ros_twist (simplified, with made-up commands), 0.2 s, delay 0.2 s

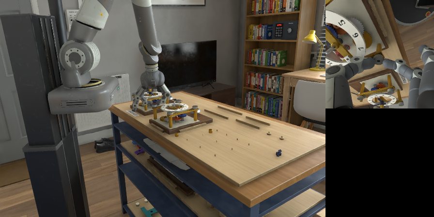R 304 256 112, 0 14 -99, -100 -3 0, 16, tips 0 -23 159, 30 96 176, 0 17 160, -30 100 174. Base. Camera 357 -942 461, -1 95 -30, 100 -1 -5

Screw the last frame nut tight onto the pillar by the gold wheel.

twist: {linear: {x: 0.000, y: 0.005, z: 0.000}, angular: {x: 0.00, y: 0.00, z: -1.40}}
gripper: {position: 0.001}
thumb: {thumb_x: 0.000, thumb_y: 0.000, thumb_z: 0.000}
index: {index_x: 0.000, index_y: 0.000, index_z: 0.000}
middle: {middle_x: 0.000, middle_y: 0.000, middle_z: 0.000}
ring: {ring_x: 0.000, ring_y: -0.008, ring_z: 0.006}
cmd_vel: {linear: {x: 0.000, y: 0.000}, angular: {z: 0.00}}
